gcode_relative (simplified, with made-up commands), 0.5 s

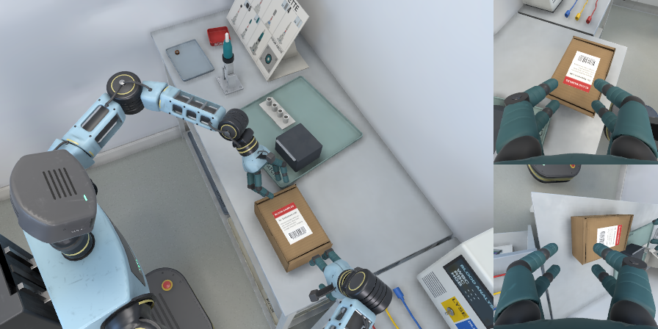R 508 -304 177, 6 47 -88, 14 87 47, 49, tips 19 -33 131, 19 32 131, -19 33 131, -19 -33 131. L 549 -30 176, 18 -65 -74, -97 -23 -3, 50, tips 19 33 131, 19 -33 131, -19 -33 131, -19 33 131. Base. Camera 191 -422 1174, 29 43 -86, 83 -56 0

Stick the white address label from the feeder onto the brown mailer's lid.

M2
